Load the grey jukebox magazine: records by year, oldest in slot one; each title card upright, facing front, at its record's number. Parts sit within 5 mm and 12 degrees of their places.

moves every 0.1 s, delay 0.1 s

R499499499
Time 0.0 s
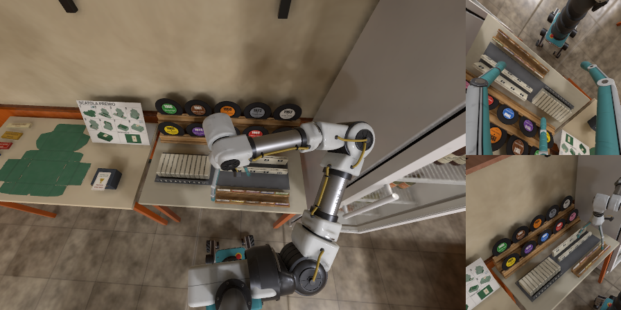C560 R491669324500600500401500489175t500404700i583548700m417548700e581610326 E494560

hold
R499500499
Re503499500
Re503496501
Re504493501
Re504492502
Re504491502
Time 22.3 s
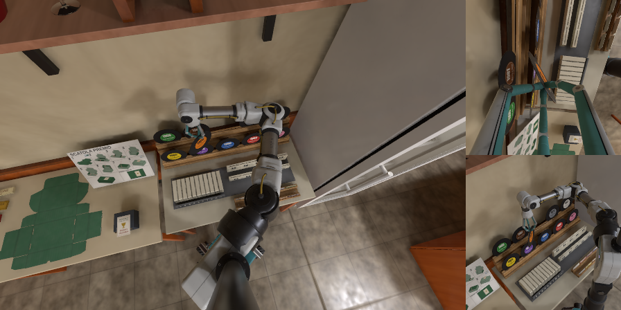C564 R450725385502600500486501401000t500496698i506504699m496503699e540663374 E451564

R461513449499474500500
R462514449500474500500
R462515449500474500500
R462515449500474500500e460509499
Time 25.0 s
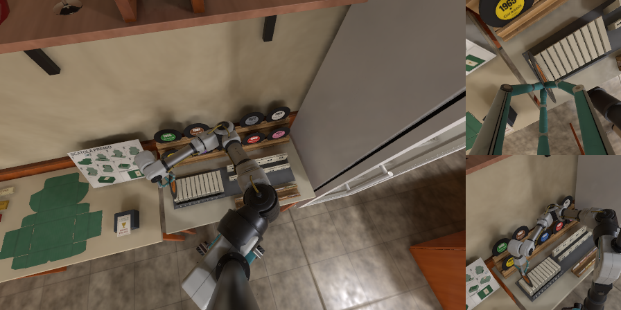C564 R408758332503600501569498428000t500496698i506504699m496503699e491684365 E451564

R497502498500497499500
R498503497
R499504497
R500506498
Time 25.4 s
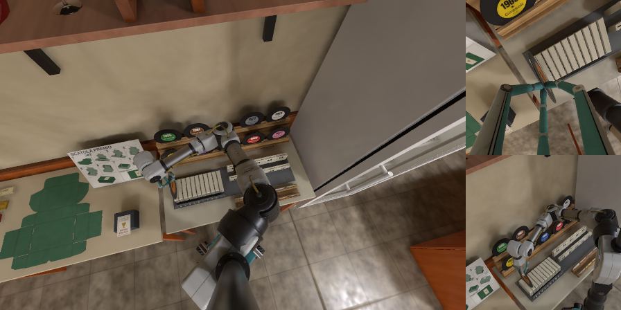C564 R407759332504600501571497430000t500496698i506504699m496503699e490684365 E451564

R500509499
R500512499
R500518499
R500524498
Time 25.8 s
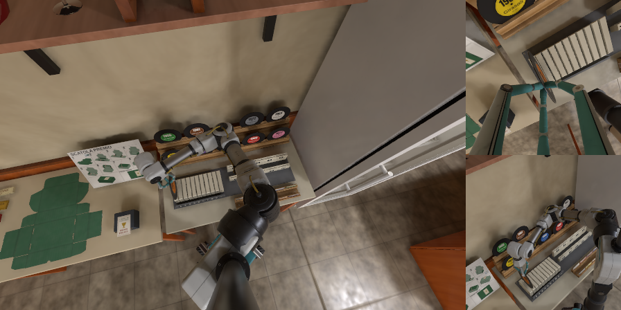C564 R407762332504600501571497430000t500496698i506504699m496503699e490686364 E451564

R500528498
R500528498
R500523499
R500517499
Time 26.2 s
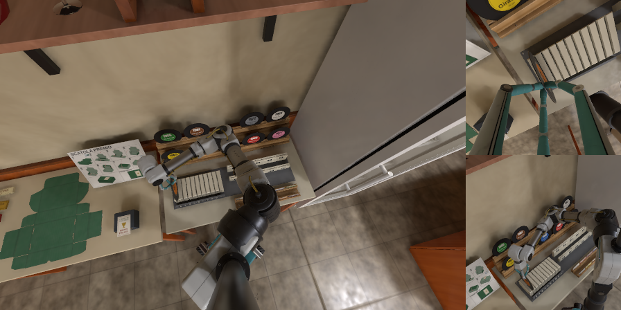C564 R407769332504600501571497430000t500496698i506504699m496503699e490689363 E451564

hold
hold
hold
hold
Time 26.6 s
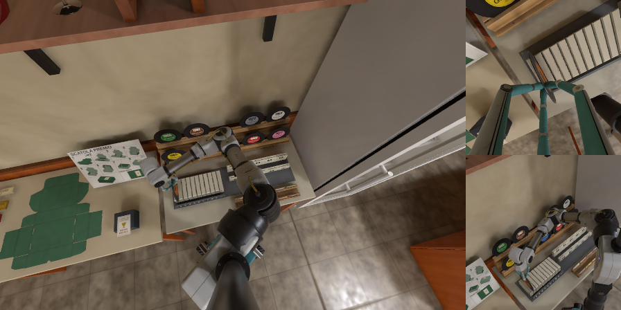C564 R407774332504600501571498430000t500496698i506504699m496503699e490691362 E451564

hold
hold
R501500498
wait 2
Rt500509497i487492495m511493495
Rt500501500i500500501m500500501
R500499499t500499500i501500500m499501500
R500497499t500499499i501501499
R500491499t500498499i501501499m499501499
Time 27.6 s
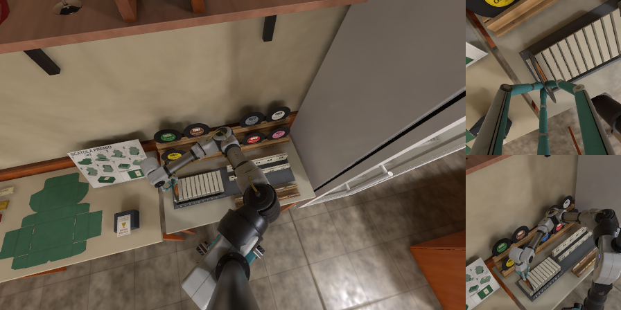C564 R407774332504600501571497430002t500494699i508505700m494503699e490691362 E451564

R501481500t500498500i501501500m498501500e500488506
R506468504501501500500t500492501i506503500m493504500
R514460512501502500500t500486501i511506500m488507500
R528461524501507500500t500488501i509505500
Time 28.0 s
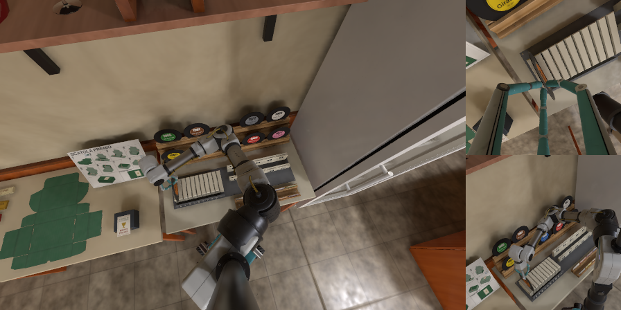C564 R408768332504600501571498430013t500487699i513508700m489506699e490688363 E451564

R540469535500513500500
R546478540500519500500t500498500
R546485541500523500500
R544490538501525500500
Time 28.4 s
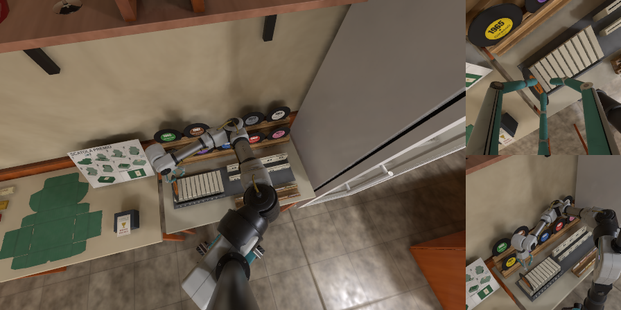C564 R419759343504600501561498421031t500478699i519512700m481511699e502683369 E451564

R542493537501526501500
R541494536501527501500
R541495535501527501500
R541496535501527500500
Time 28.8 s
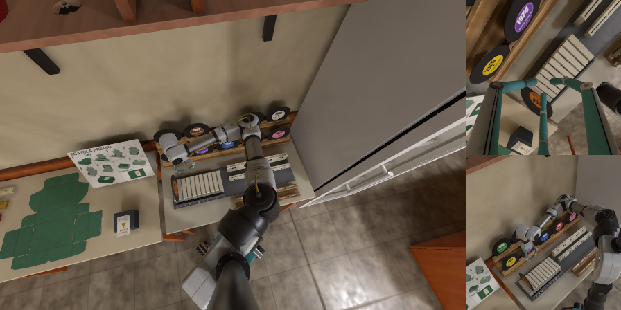C564 R432757355503600501537500407031t500478699i520512700m481511699e518680372 E451564

R540496535501526500500
R540496536501526500500
R540497536501526501500
R541497536501527501500e544486496
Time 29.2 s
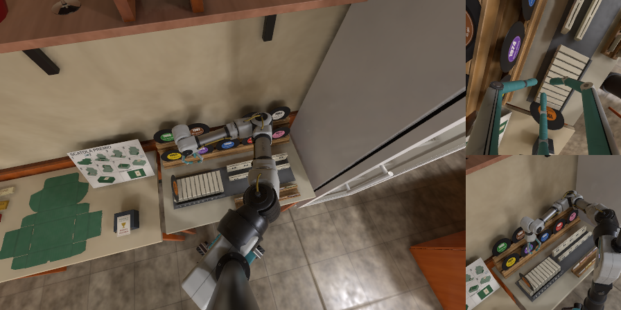C564 R444756366502600500509500400031t500478699i520512700m481511699e532678373 E451564

R541497536501527501500e543485495
R541497536500527500500e541485494
R541498536500526500500e539485493
R540499536500526501500
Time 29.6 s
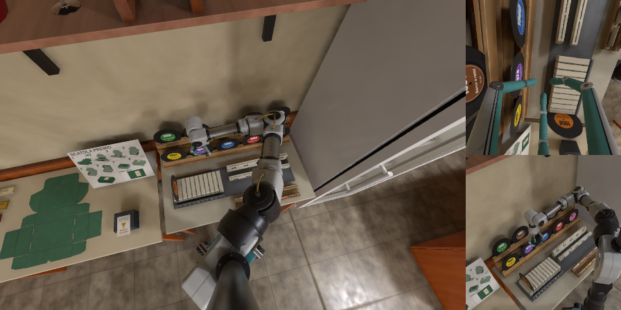C564 R456756378502600500480501402031t500478699i520512700m481511699e545674371 E451564

R540499536501526501500
R540500535501527501500
R541500536500527500500
R544502538500527500500
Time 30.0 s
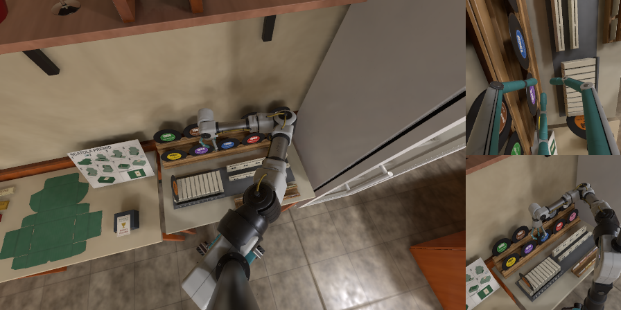C564 R468756389501600500454500411031t500478699i520512700m481511699e555670369 E451564

R546504541500525500500
R547507541500521501500
R544511539501516501500
R535514529501510500500
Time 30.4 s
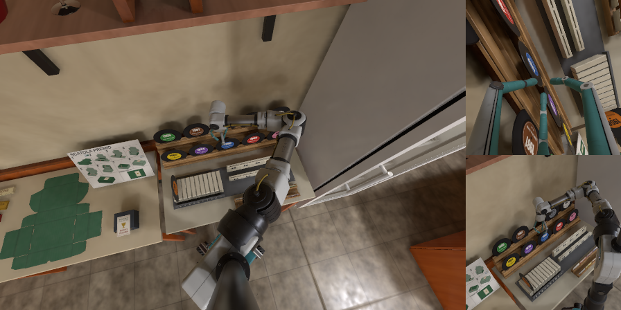C564 R482758402500600499433500426031t500478699i520512700m481511699e563666366 E451564

R523515519
R511511509
hold
R501501500
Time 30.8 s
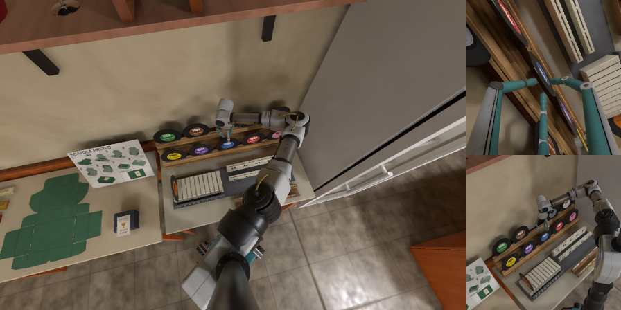C564 R489762408500600500428500431031t500478699i520512700m481511699e566666364 E451564

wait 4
R500498498
hold
hold
R500504498t500505500i495497500m503498501
R500510498
R500516498t500505500i495497500m504498500
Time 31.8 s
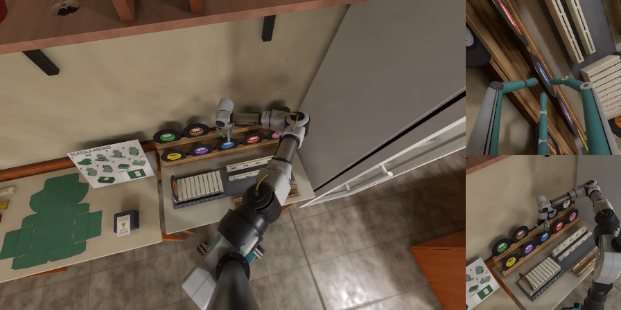C564 R489763409500600500428500430029t500479699i518511700m482511699e566666364 E451564

R500517498t500505500i495497500m505497500
R500515498t500505500i495497500m505497500
R500511498t500505500i495497500m505497500
Rt500505500i495497500m505497500
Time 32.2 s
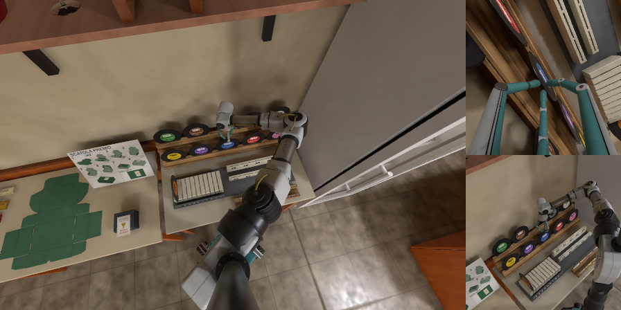C564 R489768409500600500428500430014t500487699i511507700m488507700e565667365 E451564

Rt500505500i495497500m505497500
Rt500505500i495497500m505497500
Rt500499500i499499500m505497500
Rt500503499i494496497m505498498
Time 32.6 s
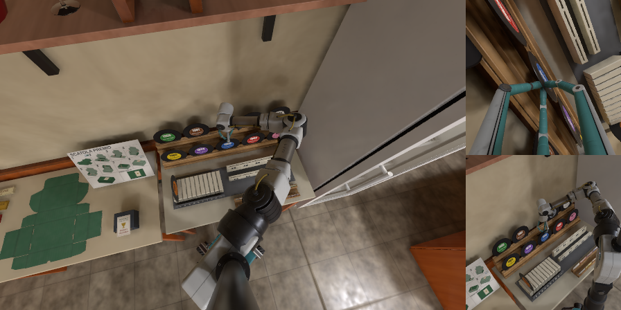C564 R489770409500600500428500430003t500492700i507504701m493504700e565668365 E451564

Rt500511496i485491493m513494494
Rt500518492i476487488m520490489
Rt500519492i474485487m523488488
Ri474484487
Rt500516493i475484487
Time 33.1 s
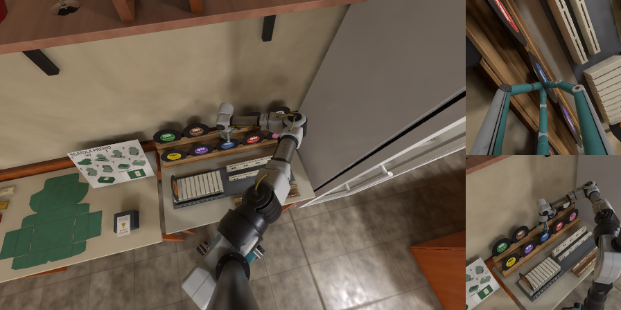C564 R489770409500600500428500430000t500495698i506504700m496502699e565668365 E451564

R500497499
R500494499i475485487
R500487499
R500478498
R500463498
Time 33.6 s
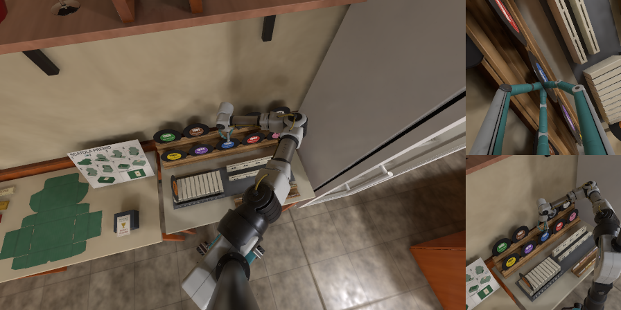C564 R489768409500600500428500430000t500495698i506504700m496502699e565668364 E451564

R498449496
R491440489500498500500
R481438480500494500500
R471443469500489500500t500517493m523488488
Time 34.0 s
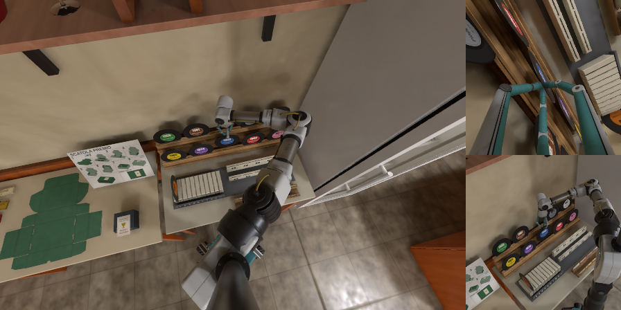C564 R488754407500600500429500430000t500495698i505504700m496502699e567664364 E451564

R463450462500484499500e486494508
R458459457499480499500
R457466456499477499500
R457471455499475499500
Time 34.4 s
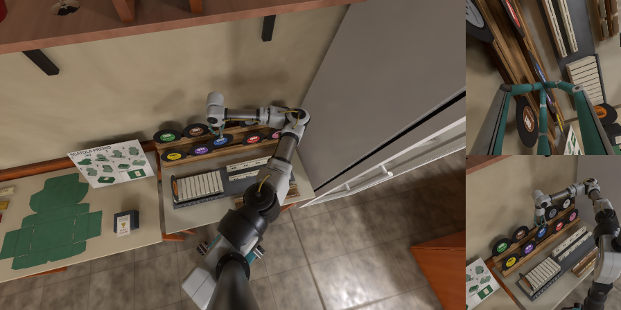C564 R477739397500600500441501419000t500495698i505504700m496502699e564662366 E451564

R458474456500474499500
R458476455500474499500
R457479455500474499500
R456480455499474500500
